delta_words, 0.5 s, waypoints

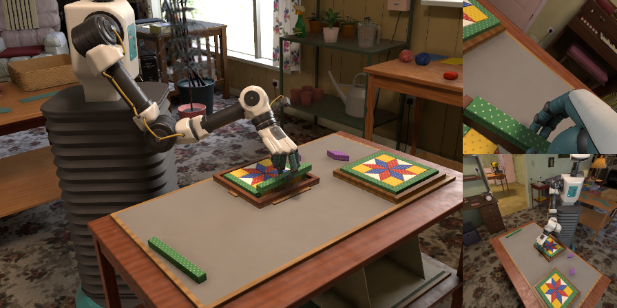R 119 579 1151, 0 100 0, 61 0 -79, 17, tips 15 31 124, 24 62 125, 6 63 125, -10 42 56, -22 42 51. Base. Camera 656, -2 41 91, 100 5 0

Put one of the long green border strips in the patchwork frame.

R right 1 down 7 away 7 cw 2 close 15t501510497i499494498m501496498r500500500l501499501 B500500500
